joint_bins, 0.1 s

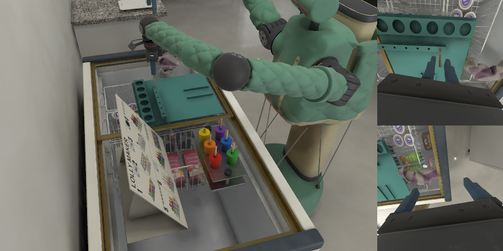R joints -11 117 24 104 119 -94 23, 631 -555 273, 0 0 -100, 0 -100 0, 110. L joints 113 9 -100 90 -68 84 -117, 723 -191 132, 0 0 -100, -25 -97 0, 22. Torso joints 474. Base. Camera 967 1026 906, -24 -70 -67, -95 32 0

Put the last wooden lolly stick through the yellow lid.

128 128 128 128 128 128 128 255 128 128 128 128 128 128 128 0 128 128 128 128
